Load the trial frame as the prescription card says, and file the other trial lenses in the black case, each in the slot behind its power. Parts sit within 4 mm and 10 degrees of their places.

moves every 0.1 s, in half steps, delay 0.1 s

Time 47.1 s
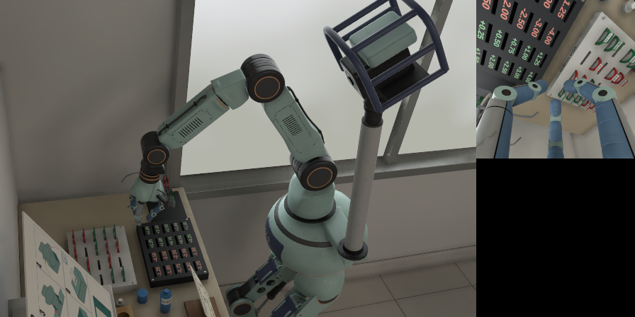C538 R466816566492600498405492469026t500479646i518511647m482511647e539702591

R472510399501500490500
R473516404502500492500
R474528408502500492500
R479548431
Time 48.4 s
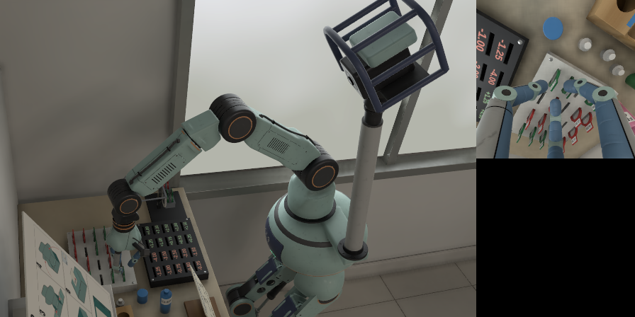C538 R460832542500600500405500469025t500480646i518511647m482510647e524722575

R497522501t500504500i496497500m504498500
R497524501t500504500i495497500m504497500
R500520500t500504500i495497500m504497500
Rt500504500i495497500m504497500
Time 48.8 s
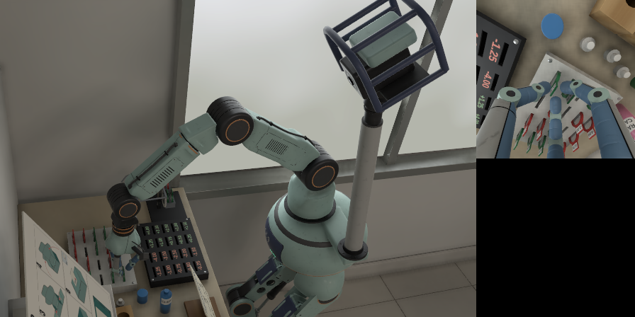C538 R459837542500600500405500470013t500485646i512507647m487507647e522725575

R500504500t500504500i495497500m505498500
Rt500504500i495497500m505498500
Rt500504500i495497500m505498500
Rt500499500i499499499m505497499
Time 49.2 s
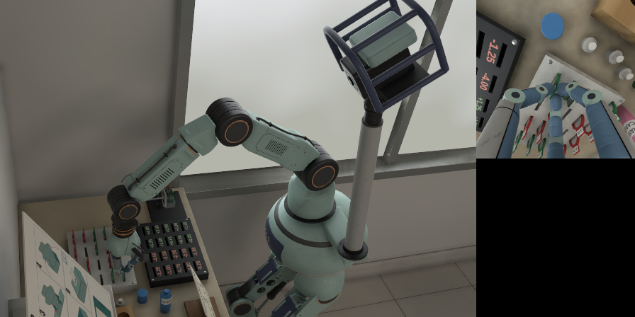C538 R459837542500600500405500469004t500489647i508505648m492506647e522725575

R500496500t500501499i497498498m502498499
R500482500t500512494i485491490m513491491
R500464500t500523486i474485479m524485480
R503442505t500528481i467481470m531481471
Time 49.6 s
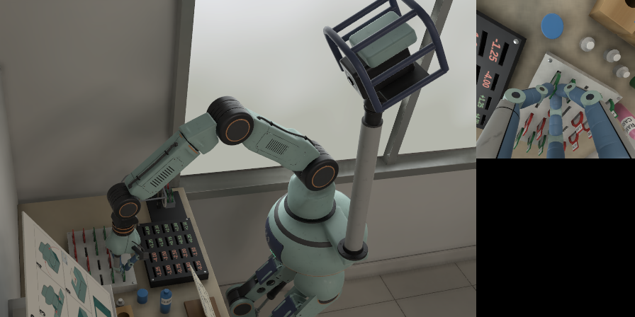C538 R459833542500600500405499469000t500490646i505504646m494504646e523723575

R504426514i469481470m531482470
R518438543i469481470
R530460572499500502500m530482471
R535480590499500504500
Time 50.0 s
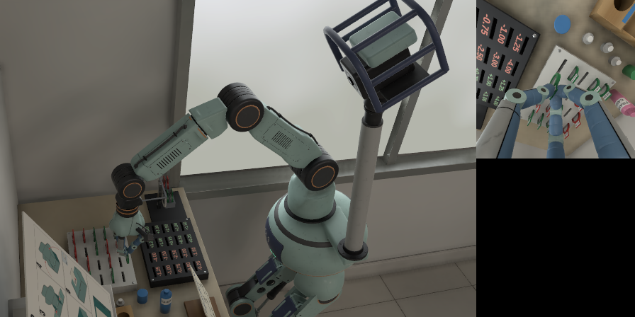C538 R463821551498600499405498469000t500491645i505504646m495504645e531712582

R538494595499500504500
R538504593499500504500
R535512588499500504500
R526534565
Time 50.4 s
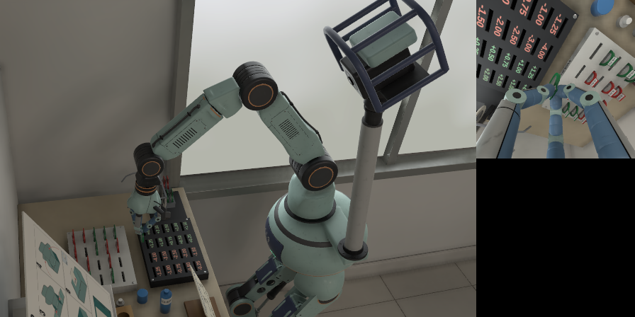C538 R471821572495600497405494469000t500491645i505504646m495504645e538703592

R513554533
R505554512
R501536503
R500518500
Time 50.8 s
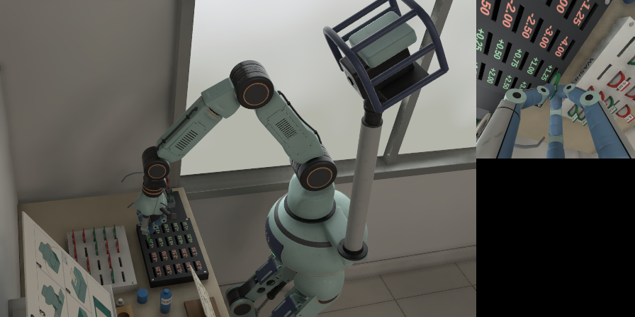C538 R473831576495600497405494469000t500491645i505504646m495504645e534706592

hold
R500500500499500502500
hold
hold
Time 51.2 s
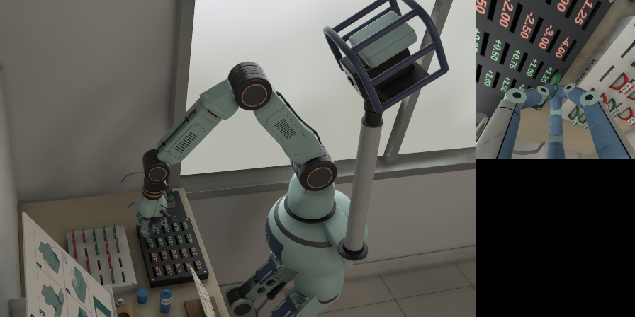C538 R473832576494600497405494469000t500491645i505504646m495504645e533706592

R497502503
R496504505
R497504503
R499506502
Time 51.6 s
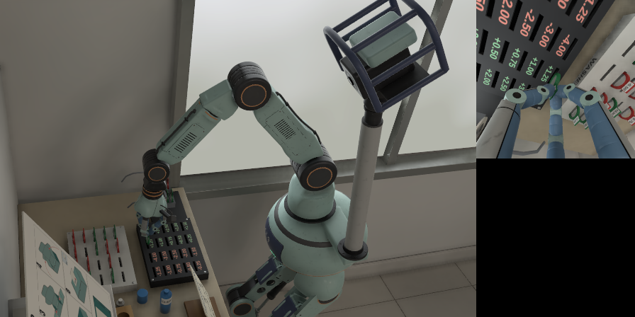C538 R472833577494600497405494469000t500491645i505504646m495504645e533707592

R500514500
R500518500
R500520500
R500520500t500525483
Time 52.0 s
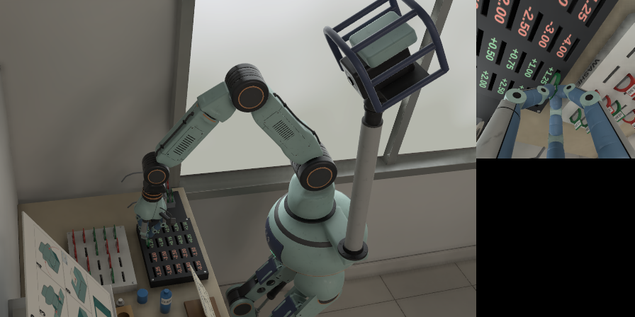C538 R472837577494600497405494469000t500491645i505504646m495504645e531708592

hold
hold
R500500500
hold
Rt500520488i475485479m524486480
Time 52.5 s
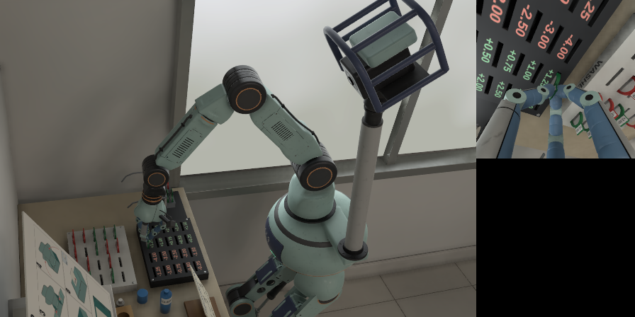C538 R472838577494600497405494469000t500491645i505504646m495504645e530709592

Rt500507496i491494494m509495494
Rt500499500i501500500m499500500
Rt500497500i503501500m497501500
R498500499t500496500i504502500m496502500
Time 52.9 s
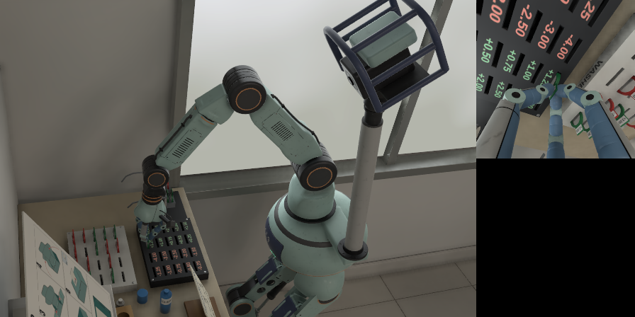C538 R472838577494600497405494469004t500488646i507505646m492505646e530709592

Rt500488500i511506500m490506500
R498496499t500487500i511506500m490505500
R496478499t500493501m492504501
R490462497t500500501
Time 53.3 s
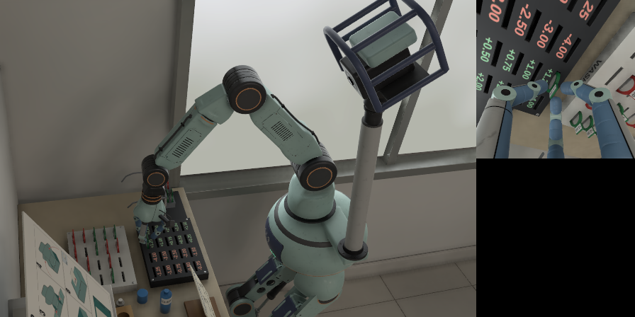C538 R472836577494600497405494469025t500476646i517510646m484510646e531708592

R466458487501500496500
R436466478502500494500t500502500i501500501
R417484472504500493500
R417504472504500493500
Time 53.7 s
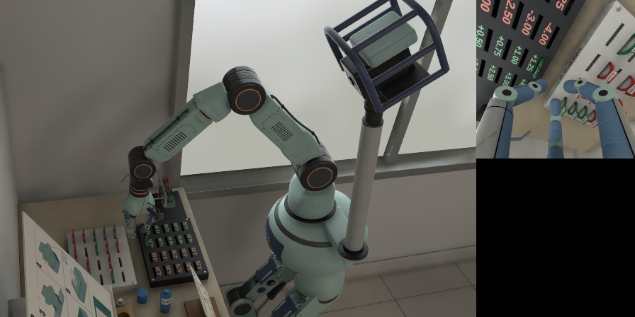C538 R460829573498600499405498469026t500479647i519511647m482510647e527713590

R438516479
R466520489
R487512496500500500500
R496504499
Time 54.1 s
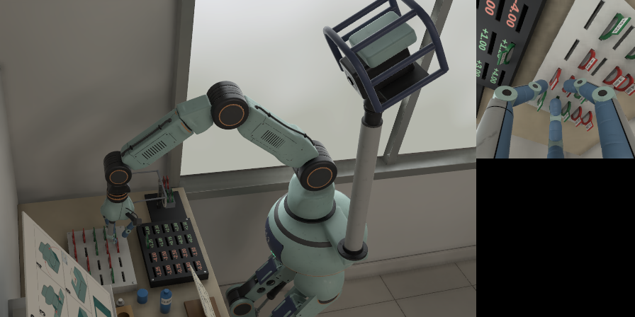C538 R450832570500600500405500469026t500479647i519511647m482510647e520721588

hold
hold
R500514500t500506500i495497500m505497500
R500526500
R500526500t500506500i495497500
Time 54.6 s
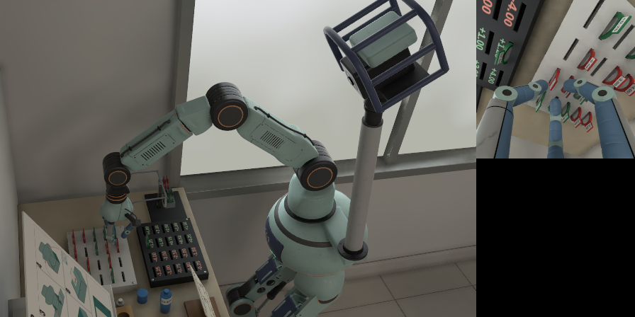C538 R450834570500600500405500469022t500482647i517510647m484509647e519723588

R500520500t500506500i495497500m505497500
R502512501t500505500i495497500m505497500
Rt500506500i495497500m505497500
Rt500506500i494497500m505497500
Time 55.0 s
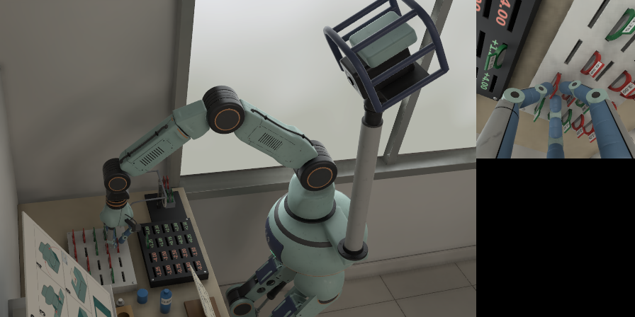C538 R450838570500600500405500469008t500488647i511507647m489506647e518724587

Rt500501499i498499499m502499499
Rt500511493i486491490m514491490
R500498500t500521486i475484479m525484479
R500482500t500528480i470481471m531481471
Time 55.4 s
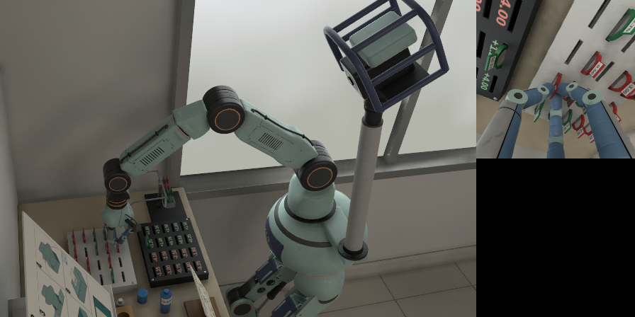C538 R450838570500600500405500469001t500491646i506505646m494505646e518724587

R500464500t500527481i472482474m529481473
R502444501i472482473m529482473
R509432499t500526482
R536440499499500502500
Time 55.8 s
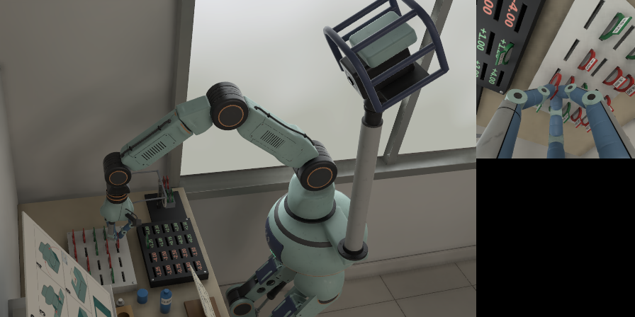C538 R451826570500600500405500469000t500492646i505505645m495504645e522718589

R564454497
R583474496497500501500
R591492497497500503500
R591500497
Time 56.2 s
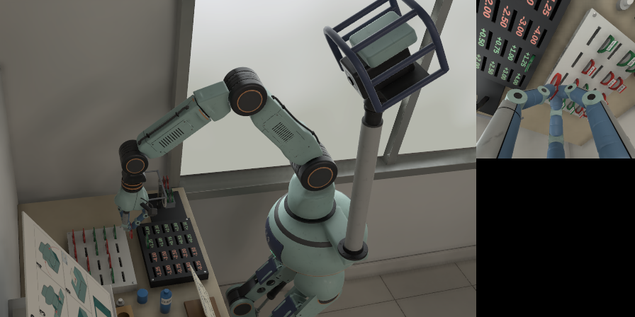C538 R466820569498600499405497469000t500492646i505505645m495504645e535705590

R593500497499500502500
R591506497497500501500
R587514497497500501500
R557532497
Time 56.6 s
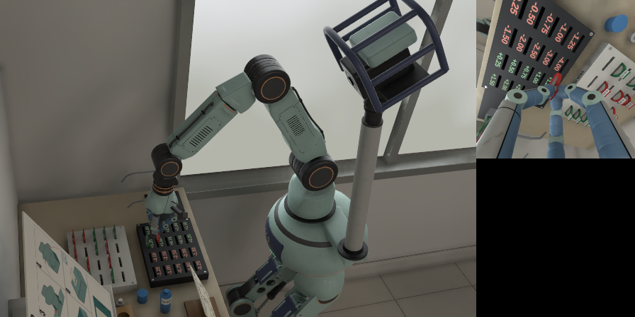C538 R486821568495600497405494469000t500492646i505505644m495504645e547697592

R528550498
R509548499
R502534501
R502518501
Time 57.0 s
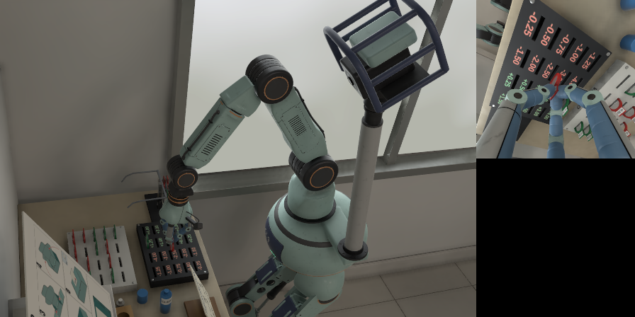C538 R492831568495600497405494469000t500492646i505505644m495504645e543700590

hold
hold
hold
R498504499
R497510501502498501500
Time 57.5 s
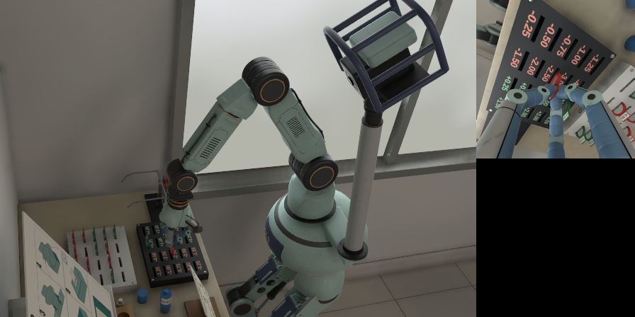C538 R492832568495600497405494469000t500492646i505505644m495504645e543700589

R499516502
R500520500
R500522500
R500522500
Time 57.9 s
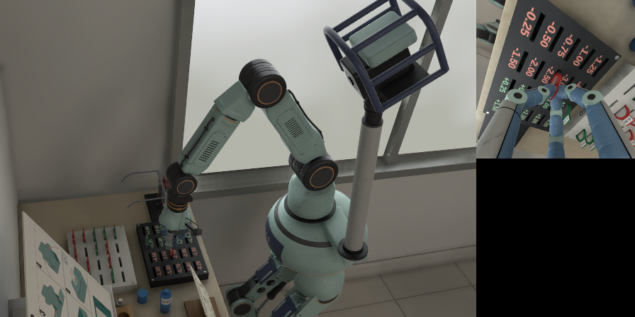C538 R492836568495600498405495468000t500492646i505505644m495504645e540702588

R500514500
hold
hold
hold
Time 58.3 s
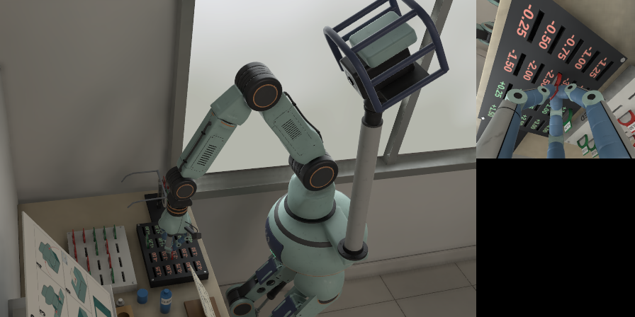C538 R492838568495600498405495468000t500492646i505505644m495504645e539703588

Rt500514492i484490488m516490488
Rt500501500i499500500m501500500
Rt500498500i502501500m498501500
Rt500496500i503502500m497502500
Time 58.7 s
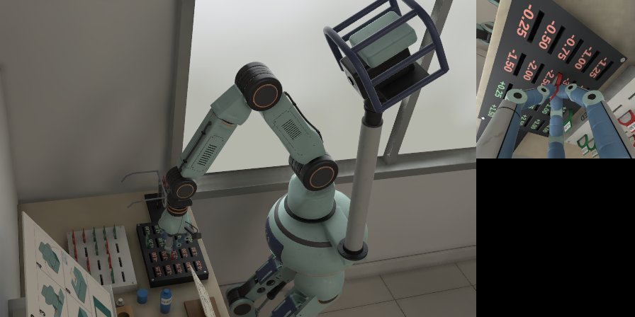C538 R492838568495600498405494468003t500489646i507506645m493506646e539703588

R498500499t500489500i509504500m491504500
R496496499t500488500i510504501m490504501
R496480499t500492500
R494462500i506502501m495502501
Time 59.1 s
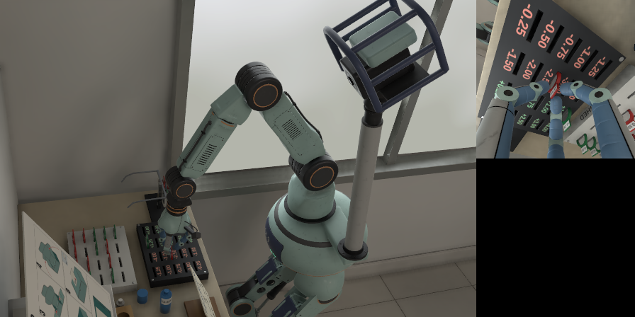C538 R491836568495600498405494468022t500478646i515510646m484509646e540703588

R474458509
R449464518m498501500
R425480525501500498500
R413494530501500496500
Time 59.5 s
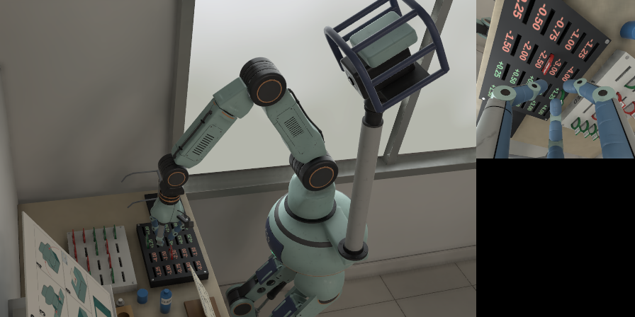C538 R481829571495600498405495468026t500478646i518511646m482511646e539702591

R411500531501500496500
R413500530503502499500
R413502530503502499500
R415502530501500498500
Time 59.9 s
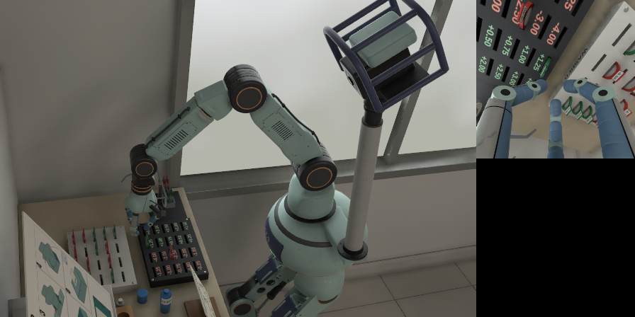C538 R461829578498600499405498469027t500478646i518511646m481511646e528711593

R422506528501500498500
R432512523503500499500
R455516516
R476516509
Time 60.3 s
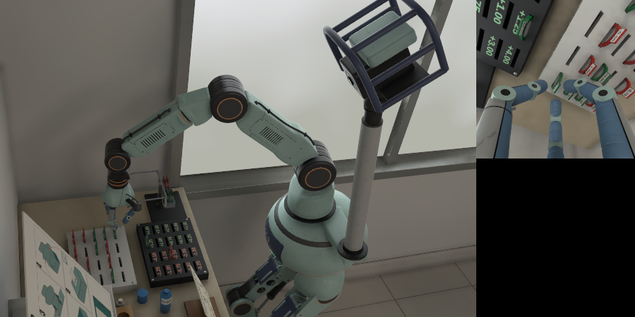C538 R447831583501600500405501469027t500478646i518511646m481511646e518721594

R491508503
hold
hold
hold
R501514498t500504500i496498500m504498500
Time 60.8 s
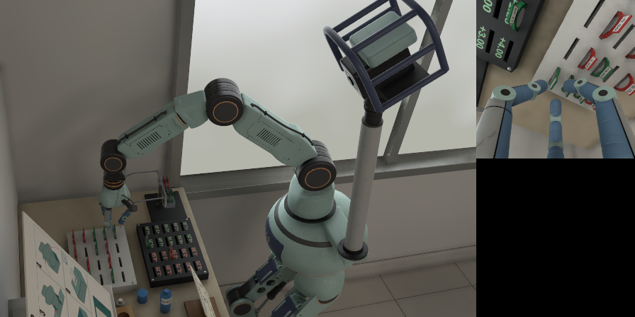C538 R446832584500600500405500469027t500478646i518511646m481511646e518722594

R501526498
R501526498t500504500i496498500m504497500
R500520500t500504500i496498500m504497500
R500512500t500504500i496498500m504497500
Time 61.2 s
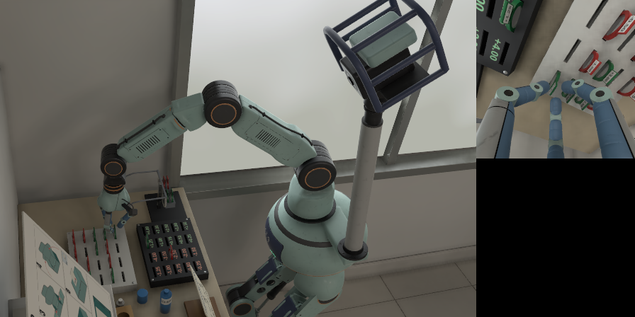C538 R446837583500600500405500469017t500483646i514509646m486508647e516725594

Rt500504500i496498500m504498500
Rt500504500i496497500m504498500
Rt500504500i496497500m504498500
Rt500504500i496497500m504497500
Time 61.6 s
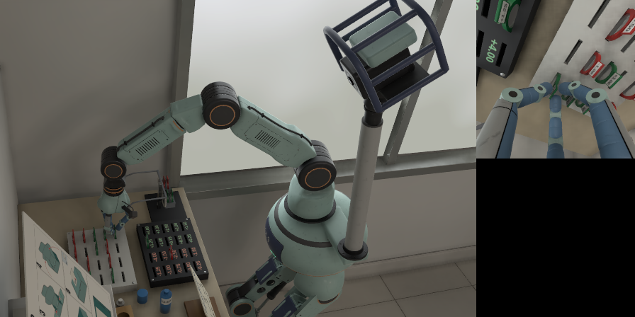C538 R446838583500600500405500469007t500488646i510506647m490506647e516725594

R500496500t500504500i496497500m505497500
R500482500t500499500i500500499m503498500
R500464500t500510494i487492491m513492491
R504444501t500520487i475486480m524486479
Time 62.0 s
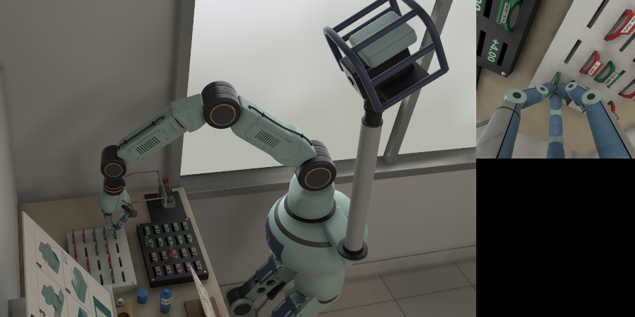C538 R446835583500600500405500469004t500488647i508505647m493505648e517723594

R513430500t500528481i469482472m530482470
R542440494499500502500
R572458491497500503500t500525483
R591476488497500503500
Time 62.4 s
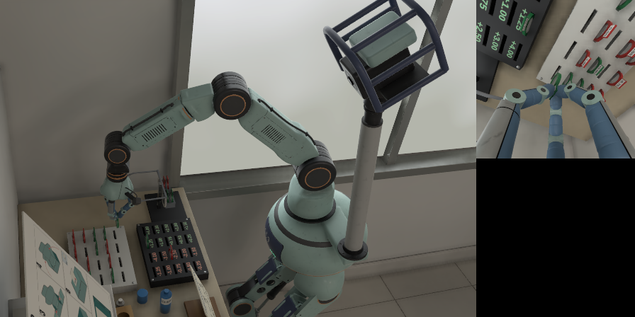C538 R452822582498600499405498469000t500491645i505504645m495504645e527711595

R596492488499500502500
R596504488499500502500
R589514490497500503500
R564534495
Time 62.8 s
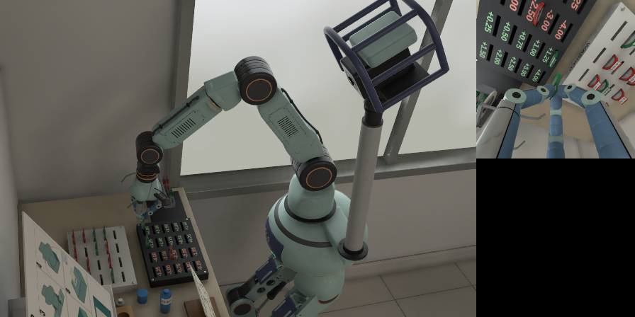C538 R475822580494600497405494469000t500491645i505504645m495504645e541700595

R536552499
R511550497
R501534498
R500518500
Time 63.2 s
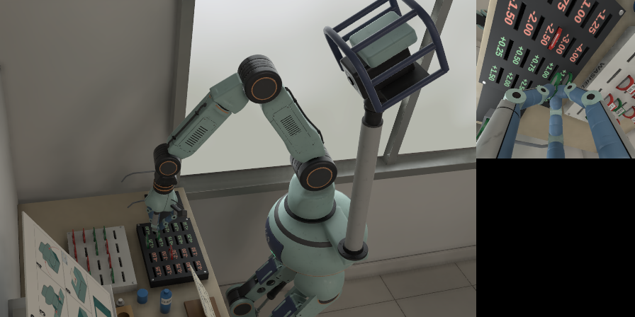C538 R480831579495600497405494469000t500491645i505504645m495504645e538703594

hold
hold
hold
R500502500503500499500
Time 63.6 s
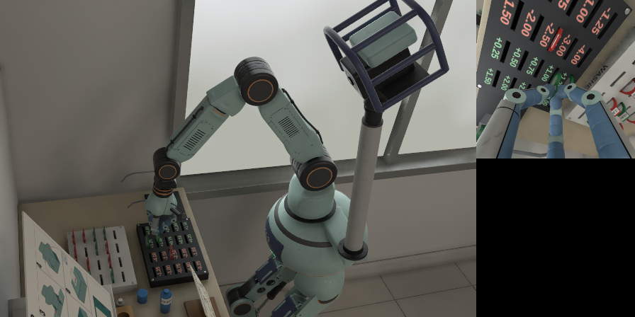C538 R480832579495600497405494469000t500491645i505504645m495504645e537703594

R500506500507500498500
R498508499
R498508499
R499512502
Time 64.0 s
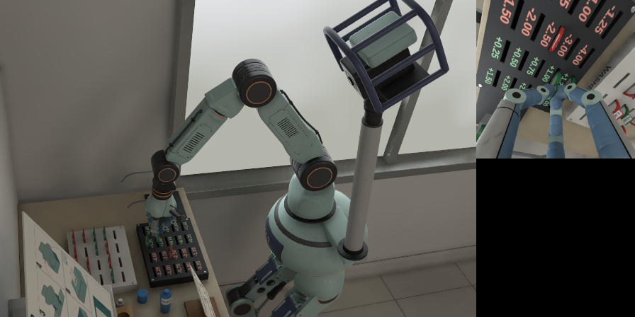C538 R480834579496600500405496469000t500491645i505504645m495504645e536704593

R500518500
R500520500
R500520500
R500512500
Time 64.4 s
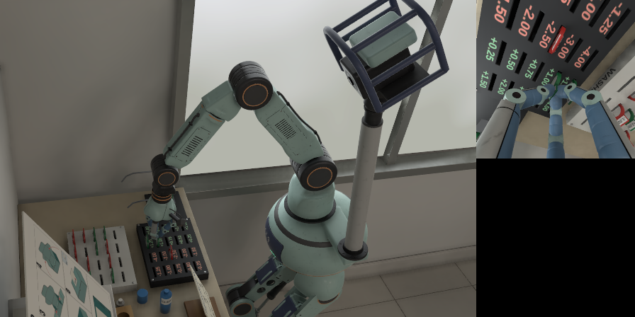C538 R480838579496600500405496469000t500491645i505504645m495504645e533706592

hold
hold
Rt500513492i484490488m516490488
R500500500500502500500t500499500i499500500m501500500
Rt500498500i502501500m498501500
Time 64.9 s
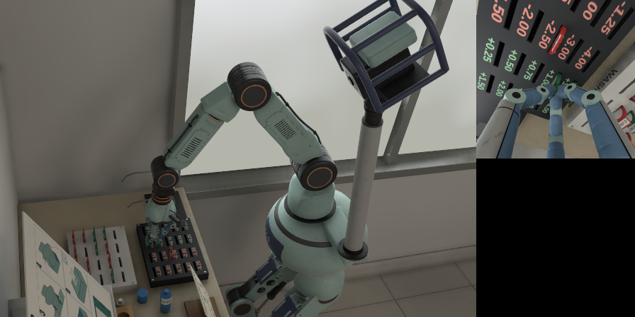C538 R480838579496600500405496469000t500490646i506504645m494504645e533707592

Rt500496500i503502500m497502500
R498500499t500490500i509505500m490505500
R496496499t500488500i510505501m490505500
R496480499t500493501m491505501
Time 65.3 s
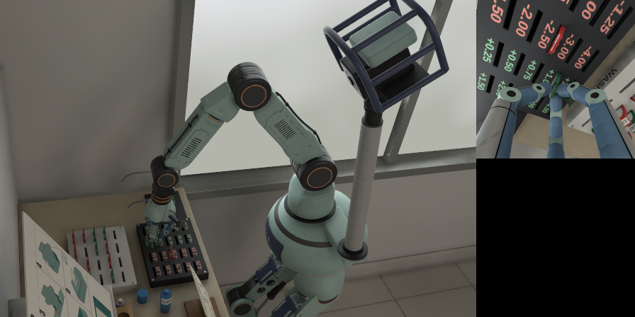C538 R479837579496600500405496470020t500478646i514509645m486509646e533707592

R495464496t500498501i506503501
R482458478501498498500m497501501
R468462455t500501500
R457480436499500497500
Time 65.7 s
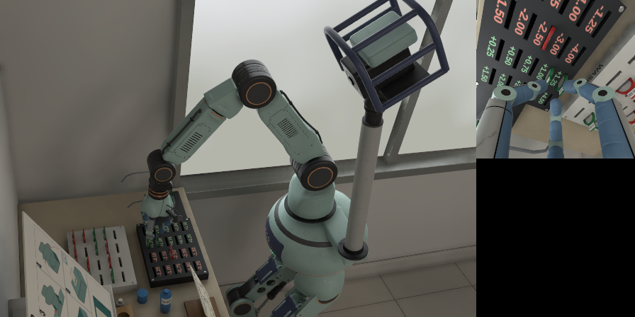C538 R474829572497600500405497469026t500478647i518511646m482510646e535705591

R450494426
R446500423
R448502423501500498500
R447502421
